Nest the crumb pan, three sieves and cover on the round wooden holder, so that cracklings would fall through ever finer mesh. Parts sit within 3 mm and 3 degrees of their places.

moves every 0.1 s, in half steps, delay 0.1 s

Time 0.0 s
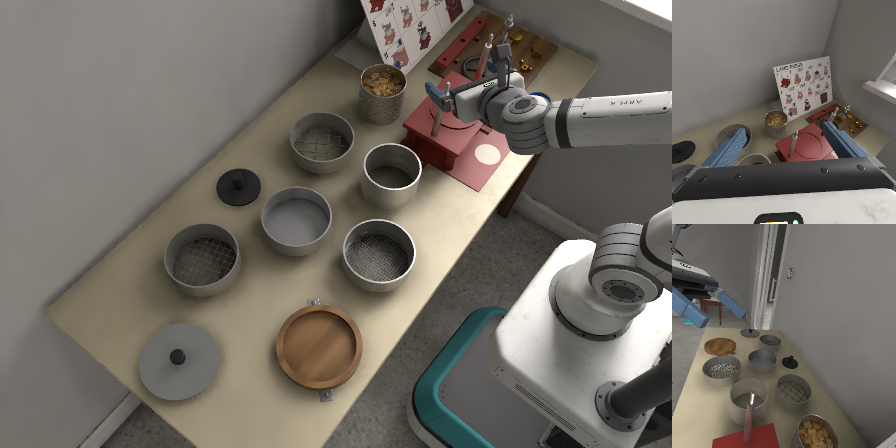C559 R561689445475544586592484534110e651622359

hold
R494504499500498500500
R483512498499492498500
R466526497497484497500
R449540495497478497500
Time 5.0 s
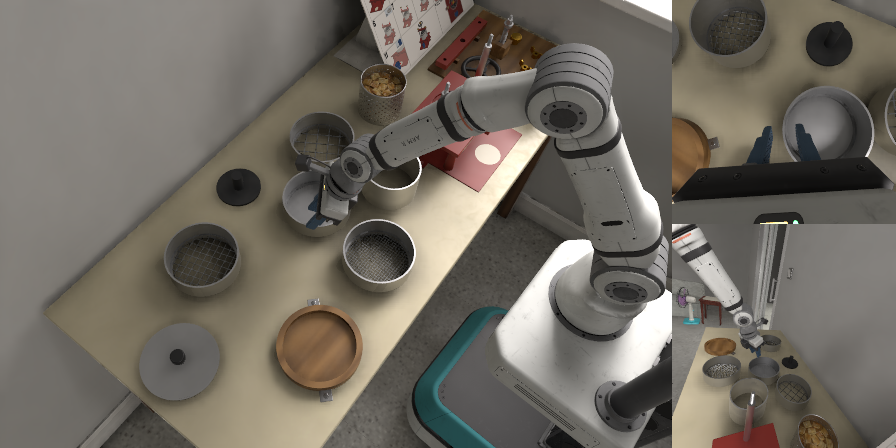C559 R495760411460591504509500600032e579638388

R493544501500510500468
R497530500500508500500
R497522500
R499514498
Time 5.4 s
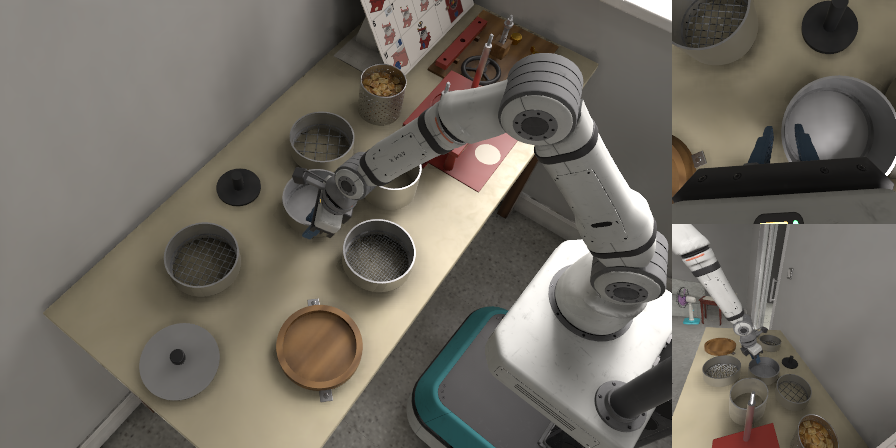C559 R493770411460591507517500599025e572644389

hold
hold
hold
hold
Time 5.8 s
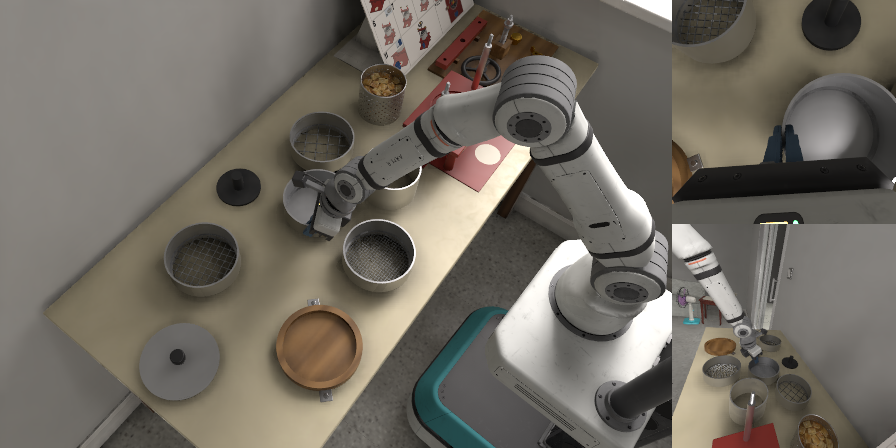C559 R493772411460591507517500598004e571645389

hold
R503484500500498500500
R504468499500494500500
R509444492501488502500
R512426483501482502500
